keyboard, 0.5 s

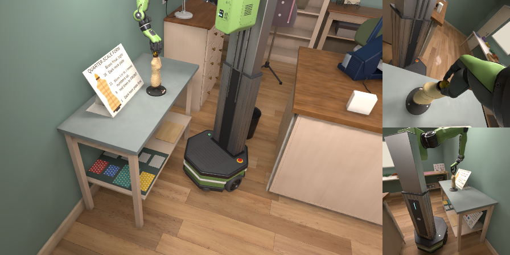R -170 753 1614, -1 100 -2, 82 -1 -57, 11, tips 13 29 125, 18 64 126, 7 45 69, -11 42 61. Base. Camera 1811, 4 64 77, 100 -6 0

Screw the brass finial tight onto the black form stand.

> z6 thumb -3 -19 3 index -4 18 5
